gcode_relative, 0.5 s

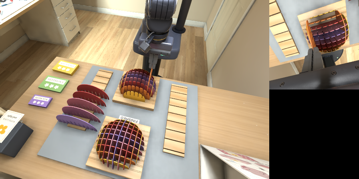R 449 55 1045, 0 0 -100, 1 -100 0, 1. Base. Camera 879 85 1441, -59 -14 -80, -25 97 2

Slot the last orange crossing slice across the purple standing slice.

G91 G1 X0.6 Y0.4 Z-37.1 A0.0 B0.0 C0.0 S0.0
